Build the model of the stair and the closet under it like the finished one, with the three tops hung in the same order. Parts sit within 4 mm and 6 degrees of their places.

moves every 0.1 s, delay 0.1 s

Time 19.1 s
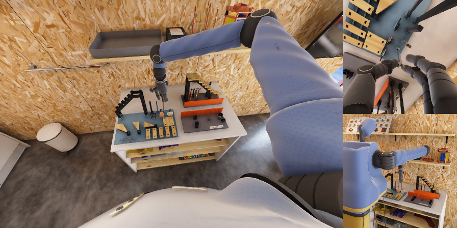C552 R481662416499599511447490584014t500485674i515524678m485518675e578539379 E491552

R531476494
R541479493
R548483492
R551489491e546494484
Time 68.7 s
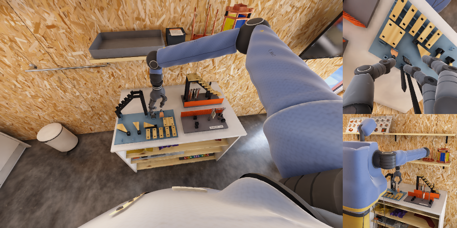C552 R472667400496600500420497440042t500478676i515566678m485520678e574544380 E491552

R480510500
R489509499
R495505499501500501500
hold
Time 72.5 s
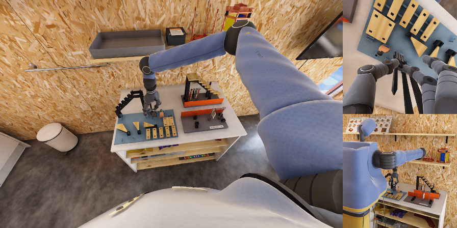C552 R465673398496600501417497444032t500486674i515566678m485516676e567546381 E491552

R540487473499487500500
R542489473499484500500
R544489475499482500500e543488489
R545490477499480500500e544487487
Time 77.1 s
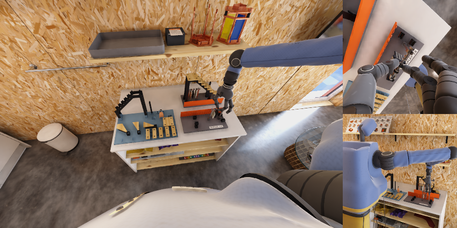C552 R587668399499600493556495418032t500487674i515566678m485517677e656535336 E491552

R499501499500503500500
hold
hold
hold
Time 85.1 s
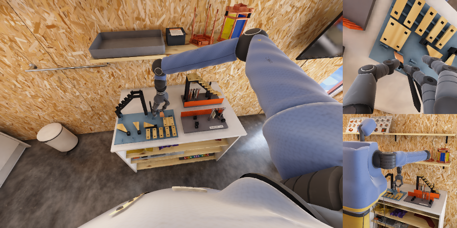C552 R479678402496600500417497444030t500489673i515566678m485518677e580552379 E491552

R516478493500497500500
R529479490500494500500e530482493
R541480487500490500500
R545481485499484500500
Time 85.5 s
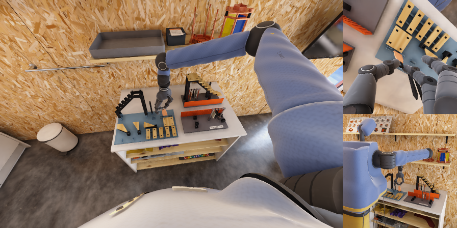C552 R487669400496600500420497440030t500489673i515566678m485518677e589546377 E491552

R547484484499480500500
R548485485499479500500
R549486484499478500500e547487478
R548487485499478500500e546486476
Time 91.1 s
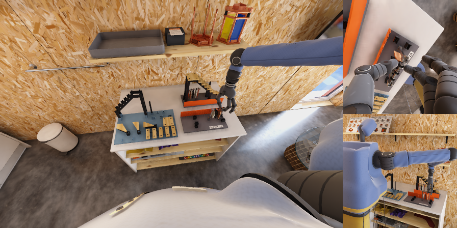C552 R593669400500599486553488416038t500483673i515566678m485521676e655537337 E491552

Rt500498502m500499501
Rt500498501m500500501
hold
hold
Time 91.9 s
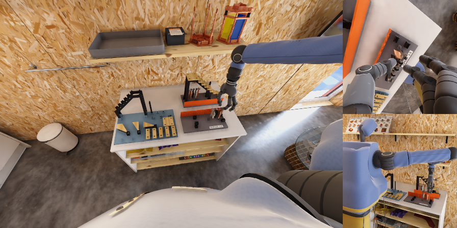C552 R592664400500599487553488416036t500480677i515557678m485519678e656535336 E491552

R468479499500501500500i500488500e486491513
R456479500501502500500i500488500e482490517
R450480501501503500500i500488500e478491520
R449483499501504500500i500488500e478495520
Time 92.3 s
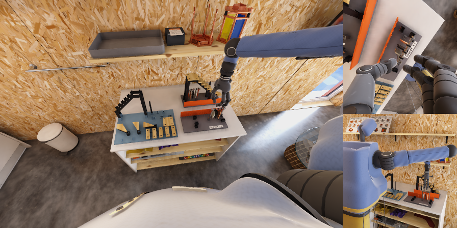C552 R577655400500599488551489415028t500480677i515543678m485519678e651531340 E491552

R449484499502504500500i500488500e476494520
R448485499502505501500i500488500e474492520
R448485499502505501500i500488500e468482521
R448486499502505501500i500488500e466483521
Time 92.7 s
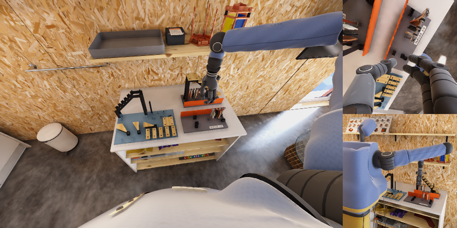C552 R554648401499600490545492411021t500480677i515529678m485519678e640527349 E491552

R447486499502505500500t500503498i500500499m500497499e468489520
R447487499502505501500t500499500i500495500m500499500e468495519
R448487500502505501500t500499500m500501500
R448488500502505500500m500501500
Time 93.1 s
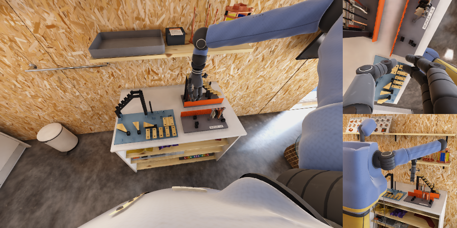C552 R531643401498600493538495408016t500481676i515522678m485517678e625520359 E491552

R448489499502505500500
R447488499502505501500e464496516
R446488499503505501500e461494515
R446488499503505500500
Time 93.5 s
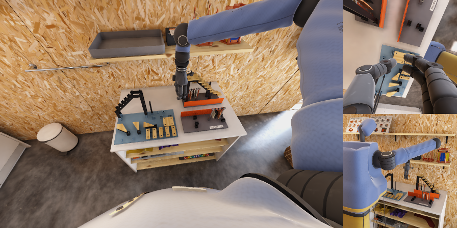C552 R508638401498600496530497405016t500480676i515519678m485518678e608518367 E491552

R447489499502505500500
R447490500502505500500e455487510
R447491500502505500500e448479507
R447490499503505500500e451486506
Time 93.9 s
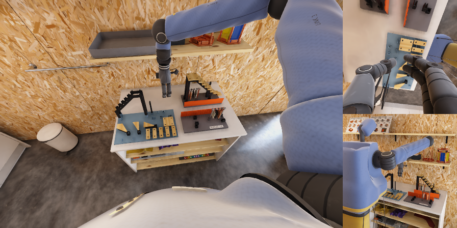C552 R485634402498600500523500403016t500480676i515519678m485518678e587514373 E491552

R447491498503505500500
R447491500502505500500
R446493500502504500500
R446495499502503500500e451502502
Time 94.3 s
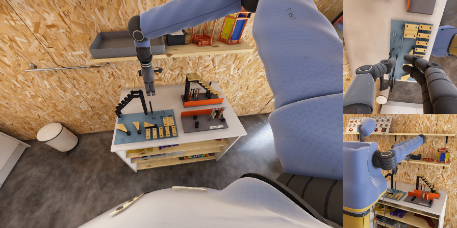C552 R461630403499600503515503401016t500480676i515519678m485518678e565510376 E491552

R449497499502503500500e452502500
R452498499e455504499
R462501499501501501500
R475504499
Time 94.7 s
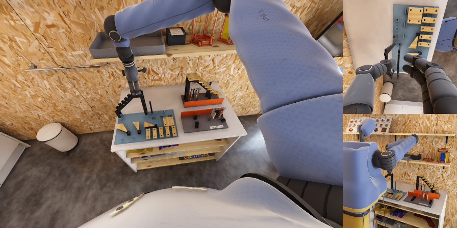C552 R440630403499600504512504401016t500480676i515519678m485518678e543510376 E491552

R487504499
R494503499
R497502499
hold
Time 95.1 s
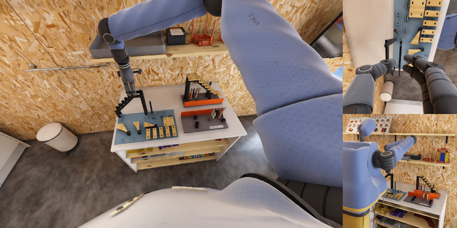C552 R435632403499600505511505401016t500480676i515519678m485518678e537512376 E491552

hold
hold
hold
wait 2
R500507500
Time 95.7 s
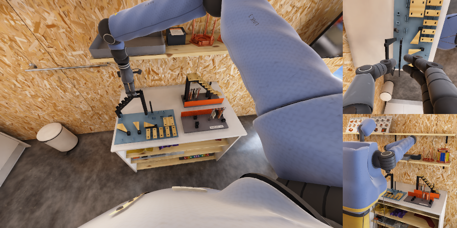C552 R435632403498600505511505401016t500480676i515519678m485518678e537513376 E491552

R500516500
R499518500
R499514499
R499509498
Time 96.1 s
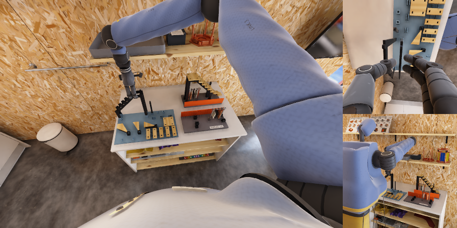C552 R435639404498600505511505401016t500480676i515519678m485518678e536517377 E491552

R500505498
R500502499
hold
hold
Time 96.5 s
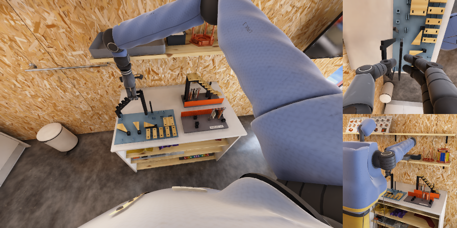C552 R435641404498600505511505401016t500480676i515519678m485518678e536519378 E491552

hold
Rt500505500i500495500m500496500
hold
Rt500505500i500495500m500496500
Rt500505500i500495500m500496500
Rt500505500i500495500m500496500
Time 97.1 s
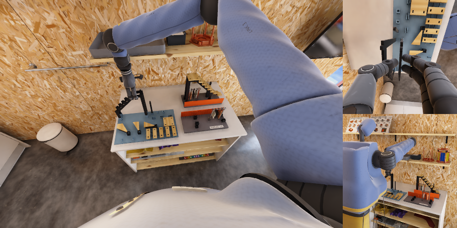C552 R435641404498600505511505401007t500485676i515514678m485515678e536519377 E491552

Rt500502500i500498500m500496500
Rt500504498i500496498m500498499
Rt500513494i500490495m500492496
Rt500521489i500484492m500486493
Rt500522489i500482492m500484493
hold
Rt500521489
Rm500484493
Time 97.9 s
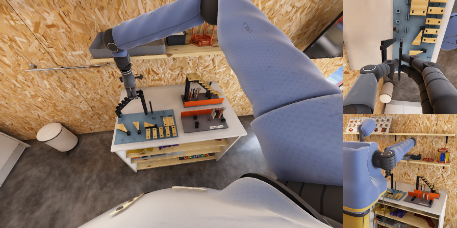C552 R435641404498600505511505401000t500489676i515511678m485511677e536519378 E491552

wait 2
R499489498
R499478498
R499471499
R501471498499500500500e502483496
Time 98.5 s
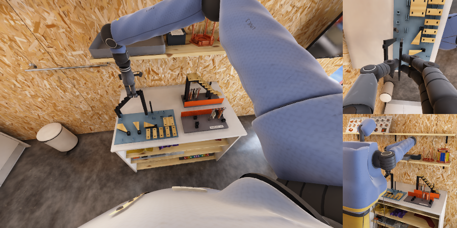C552 R435636403498600505511505401000t500489676i515511678m485511677e536516377 E491552

R508472493498500500500e507478495
R518475487496500499500e513472493
R532479486495500499500e526476494
R544483489495500499500e539486498
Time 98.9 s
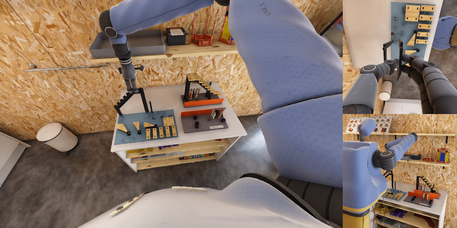C552 R441624400499600501512501401000t500489676i515511678m485512677e541505374 E491552

R551489495496500499500e546495500
R553494501497500500500e547497499
R552498504
R551498506
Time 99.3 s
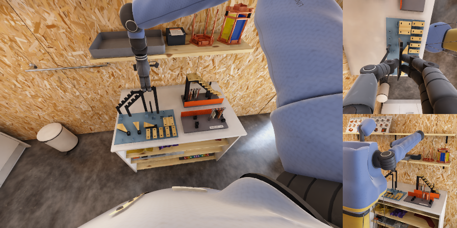C552 R463621399499600496511496401000t500489676i515511678m485512677e560500373 E491552

R551498506
R551498505e542499492
R551499505e541498490
R551499506
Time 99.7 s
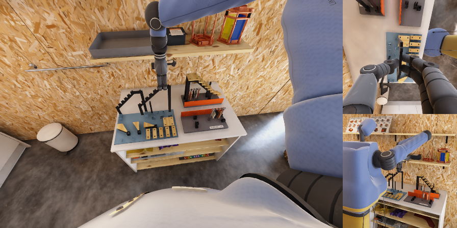C552 R486621401499600496512496401000t500489676i515511678m485512677e581499370 E491552

R551498506500500499500
R551498506
R551499506e539502486
R551498506e538501484
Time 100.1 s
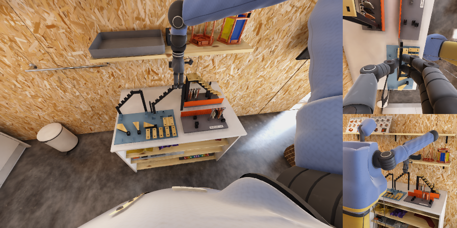C552 R510621405499600496511496401000t500489676i515511678m485512677e601500364 E491552

R551498506e537502483
R551498506e537504483
R551498506e535505483
R552498506e533505482
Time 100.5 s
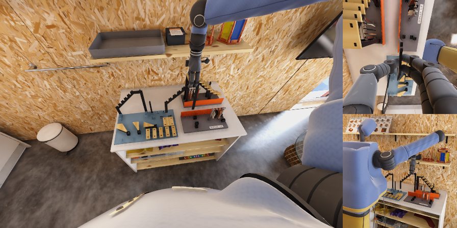C552 R533621408499600496512496401000t500489676i515511678m485512677e618500356 E491552

R551499505e532506481
R551498506e531506481
R551498506e529506481
R551498506e527506481
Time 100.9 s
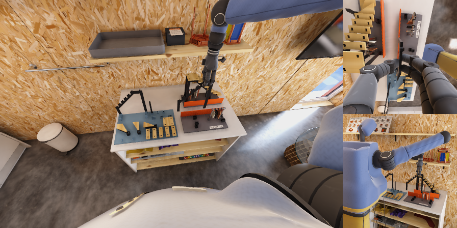C552 R556621411499600496511496401000t500489676i515511678m485512677e633502347 E491552

R551498505e525506481
R550497506
R547499503
R544501499
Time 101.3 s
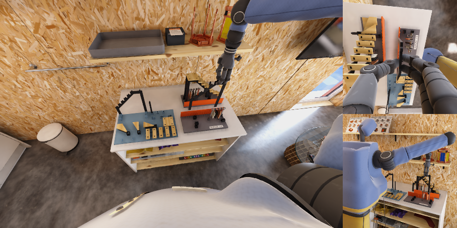C552 R579621414499600496512496401000t500489676i515511678m485512677e645504337 E491552

R530505486
R515510475
R504514478
R499516487
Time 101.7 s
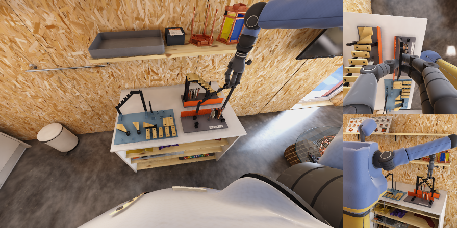C552 R591625407499600496511496401000t500489676i515511678m485512677e655509329 E491552

R497513495
R497507499
R498502499
hold
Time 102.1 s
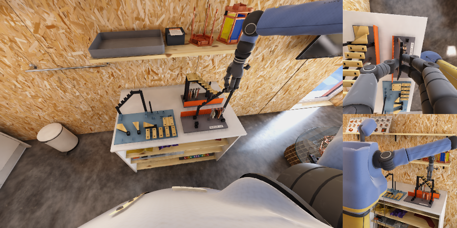C552 R591630405500600496511496401000t500489676i515511678m485512677e656512328 E491552

hold
hold
hold
hold
R498498499
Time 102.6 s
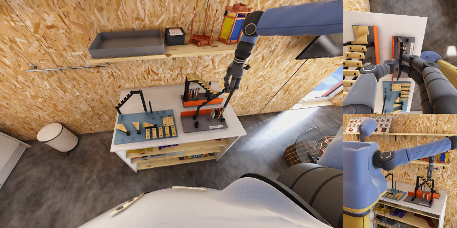C552 R591630405500600496511496401000t500489676i515511678m485512677e656512329 E491552

hold
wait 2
Rt500520490m500483492
hold
hold
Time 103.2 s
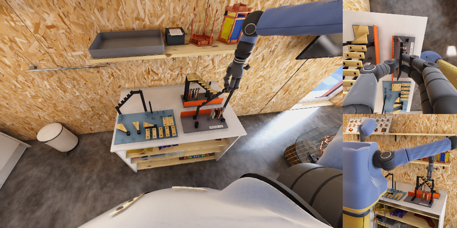C552 R590630405500600496511496401000t500489676i515511678m485512677e656512329 E491552

R498499498
R497501497500501501500
R497503497
R498504497500501501500
R499503498
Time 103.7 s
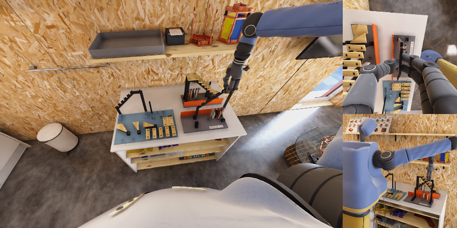C552 R590632405499600496511496401000t500489676i515511678m485512677e656513329 E491552

R499503499
R499504499
R499504499
R499504498
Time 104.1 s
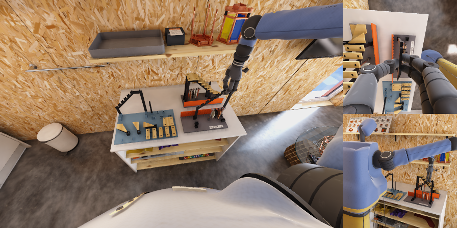C552 R590634405498600496510496401000t500489676i515511678m485512677e657514329 E491552

R499504498
R499504499
R499503499
R499503498
